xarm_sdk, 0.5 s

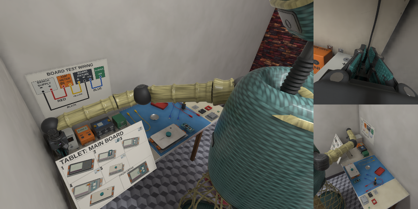R 963 36 46, 7 -5 -100, 59 81 0, 11. Base. Camera 327 486 853, 18 -79 -59, -97 -25 4
arm.set_servo_cartesian([962.9, 36.1, 46.4, 179.9, 4.7, 143.7])
arm.set_gripper_position(83)
base.move(0.0, 0.0, 0.0)

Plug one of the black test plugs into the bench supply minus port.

arm.set_servo_cartesian([973.1, 28.9, 46.5, 179.7, 5.0, 143.8])
arm.set_gripper_position(1)
base.move(-0.1, 0.0, 0.0)
